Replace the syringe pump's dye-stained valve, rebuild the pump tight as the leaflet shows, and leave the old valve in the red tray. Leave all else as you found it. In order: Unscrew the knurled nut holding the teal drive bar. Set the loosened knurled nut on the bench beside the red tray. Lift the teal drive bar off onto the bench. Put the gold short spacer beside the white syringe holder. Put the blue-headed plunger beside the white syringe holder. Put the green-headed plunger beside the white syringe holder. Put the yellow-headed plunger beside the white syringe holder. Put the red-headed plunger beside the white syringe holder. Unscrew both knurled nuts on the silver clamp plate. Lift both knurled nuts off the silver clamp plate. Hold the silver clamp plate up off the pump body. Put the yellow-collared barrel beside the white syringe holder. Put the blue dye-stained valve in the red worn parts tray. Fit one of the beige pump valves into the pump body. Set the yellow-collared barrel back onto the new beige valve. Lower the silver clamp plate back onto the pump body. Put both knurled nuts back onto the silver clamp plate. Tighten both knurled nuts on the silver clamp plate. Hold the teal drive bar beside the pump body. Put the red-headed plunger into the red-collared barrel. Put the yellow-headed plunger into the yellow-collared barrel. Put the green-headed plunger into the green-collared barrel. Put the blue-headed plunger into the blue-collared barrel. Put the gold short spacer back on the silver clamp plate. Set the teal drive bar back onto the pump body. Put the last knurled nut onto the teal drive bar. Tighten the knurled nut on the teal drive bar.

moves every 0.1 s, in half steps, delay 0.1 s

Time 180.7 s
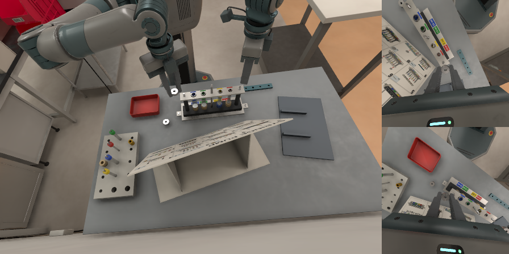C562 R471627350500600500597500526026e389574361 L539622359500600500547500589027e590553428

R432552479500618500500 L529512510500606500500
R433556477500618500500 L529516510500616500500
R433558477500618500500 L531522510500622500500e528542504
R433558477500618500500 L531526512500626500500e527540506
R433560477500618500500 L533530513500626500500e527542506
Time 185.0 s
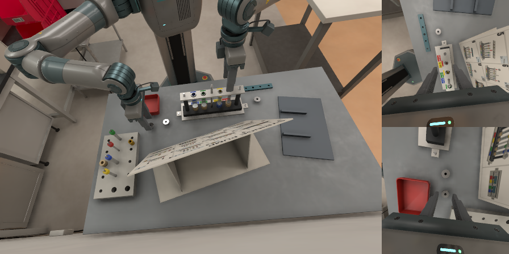C562 R442657339500600500507500400044e362587368 L518626358501600501507501400052e581566415

L427538490
L458546496
L482542500e491522489
L496530501
L500516502
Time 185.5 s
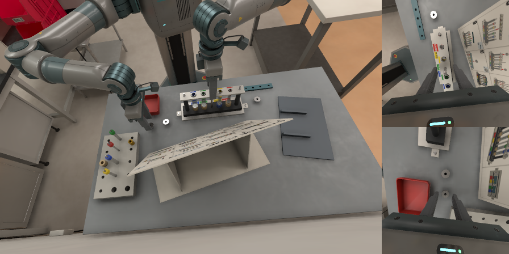C562 R442657339500600500507500400044e362587368 L509634356501600501507501400052e574570410

hold
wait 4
L501498504
L503498505
hold
hold
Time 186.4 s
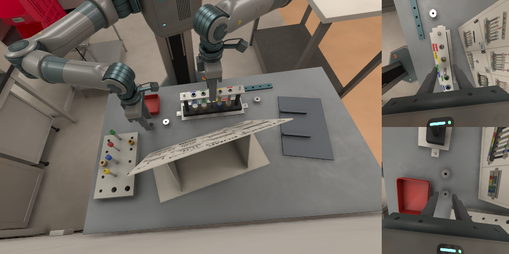C562 R442657339500600500507500400044e362587368 L509635356500600501507501400052e575570410

hold
hold
L501502504
L501508504
hold
hold
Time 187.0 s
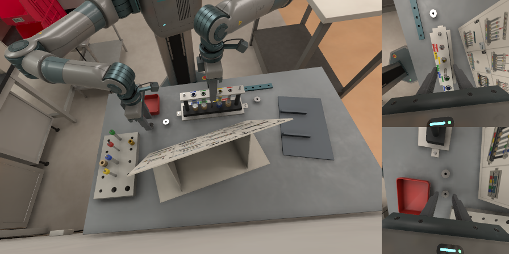C562 R442657339500600500507500400044e362587368 L509636357500600501507501400052e575571410

hold
L502500502500500502460
L502498502500500502460
L502498502500500500465
hold
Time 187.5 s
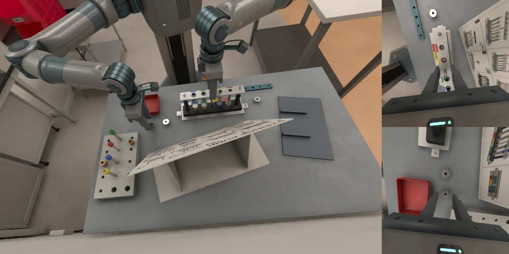C562 R442657339500600500507500400044e362587368 L509636356500600501507501400035e575571410

hold
hold
L500488502
L500474502
L500454502
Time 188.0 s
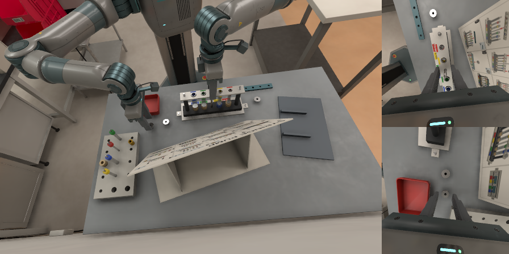C562 R442657339500600500507500400044e362587368 L509635356500600501507501400036e575570410

L501438504
L502426502
R504496503500500500496 L504422503e491462509
R512486504 L514422504e496460514
R525472508 L533424507e509464519
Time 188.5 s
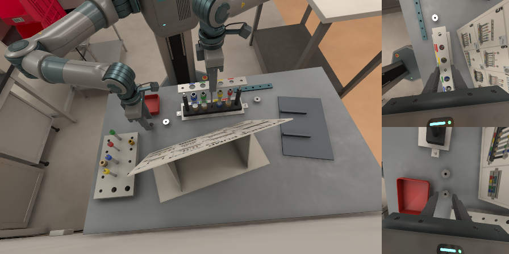C562 R442657339500600500507500400044e362587368 L509621356500600501507501400036e573563411

R547450513 L565444511e536478531
R568432520 L595466515e559492540
R586418524500500500500 L617486518
R595410525 L628496520
R599408526 L632500520
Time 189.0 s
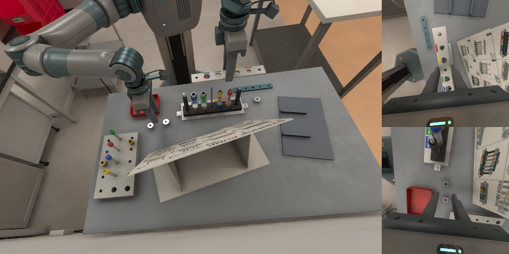C562 R458642343500600500507500400040e374580364 L530614359500600501507501400036e585561420

R601410526e597444481 L634500521e577520557
R605414529e603444486 L634500521e573518559
R609420529e607446489 L634502521e567518558
R615432532 L634502521e561516557
R621446533 L632502520
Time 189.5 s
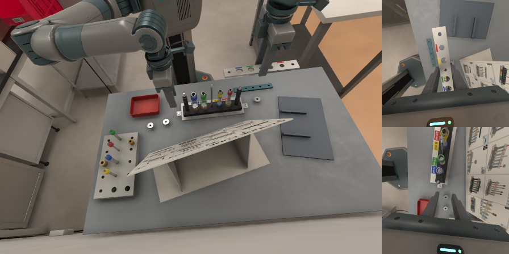C562 R480626348500600500507500400040e394568361 L558615363500600501507501400036e600565432

R625456533 L632502520
R627464534 L632500520
R629472534 L632502520
R627488534 L631500518e536516545
R611518529 L621500519e530512543
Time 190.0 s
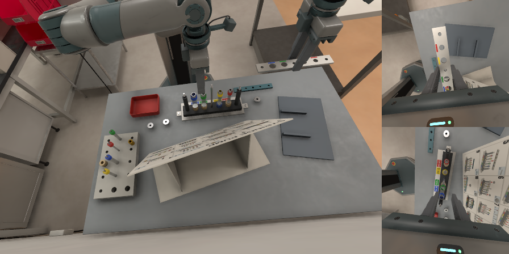C562 R504620354499600500507500400040e420563362 L583616366499600501507501400036e611569443

R588548524 L609498517e524508534
R554574516 L581498513
R529584508 L555498510
R510574503 L530498504
R502556502 L516498502
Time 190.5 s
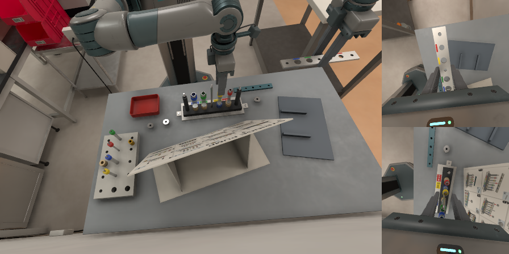C562 R517633357499600500507500400040e432570362 L600616368500600501507501400036e615570449

R500532502
R498518502
hold
R498502502
hold
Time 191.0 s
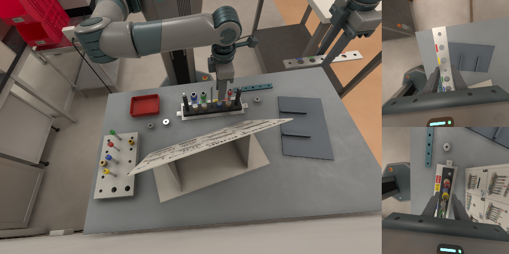C562 R517638357500600500507500400040e432573361 L601616368500600501507501400036e615570449

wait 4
R496498501 L494496501
R494498501 L492496501
hold
hold
hold
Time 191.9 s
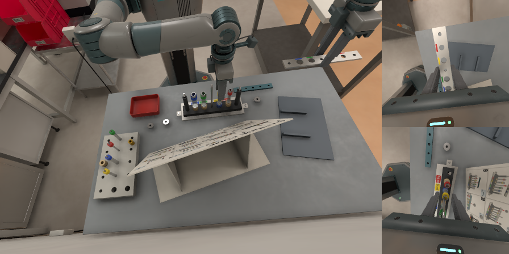C562 R517638357500600500507500400040e431573361 L601616368500600501507501400036e615570449

L498496502
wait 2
R498504502
R498506502
R498506502
hold
R498500502500500500460
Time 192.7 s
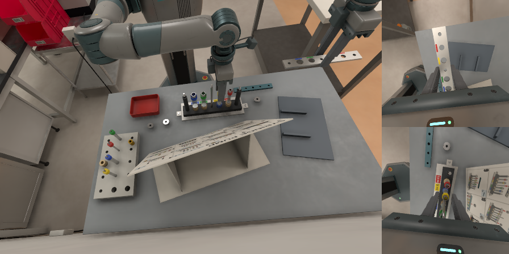C562 R517639357500600500507500400038e431573361 L601616368500600501507501400036e615570449

hold
hold
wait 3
R498482502
R498462502
R498426502
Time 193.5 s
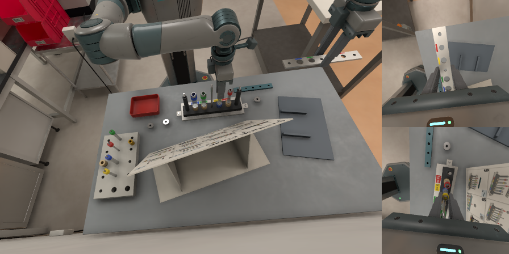C562 R517638357500600500507500400019e432572361 L601616368500600501507501400036e615570449

R496396501
R494374499e507432523
R490362499
R485364494
R475374489
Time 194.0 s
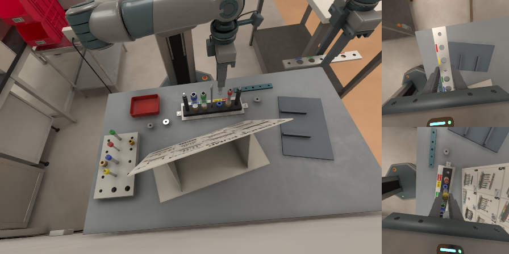C562 R516616357500600500507500400019e432559365 L601616368500600501507501400036e615570449

R453406473
R429442458
R405480442
R390508432
R381524427
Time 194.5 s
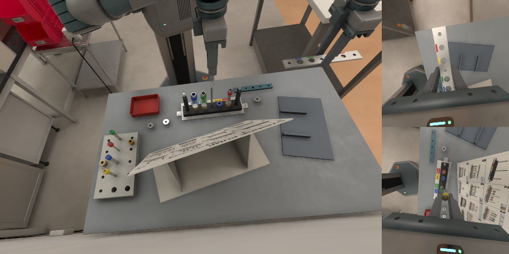C562 R502602347500600500507500400019e421555365 L600616368500600501507501400036e615570449

R379532427
R379534427
R379534427e410532492
R379536427e412532496
R379536427e417532499
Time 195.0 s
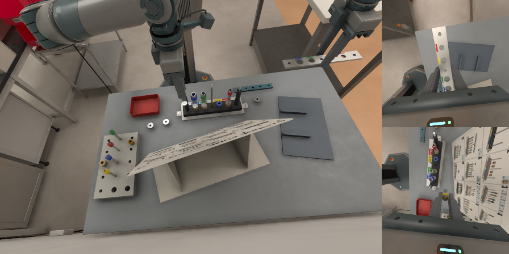C562 R477609332500600500507500400019e400562363 L601616368500600501507501400036e615570449

R379536427e421534501
R379534427
R381536427
R381536425
R381536427
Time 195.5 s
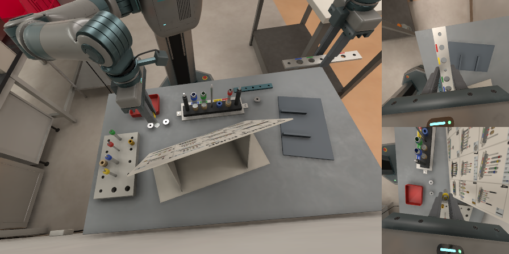C562 R453617316500600501507501400019e384569363 L600616368500600501507501400036e615570449

R381540427
R385550430
R394562435
R416578450
R442586466
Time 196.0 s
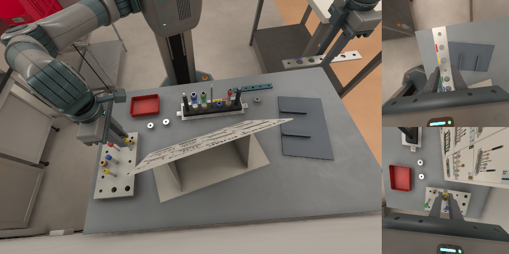C562 R430628302500600501507501400019e375577365 L600616368500600501507501400036e615570449

R468578481
R485560492e494524499
R496538499e500514498
R500520502
hold
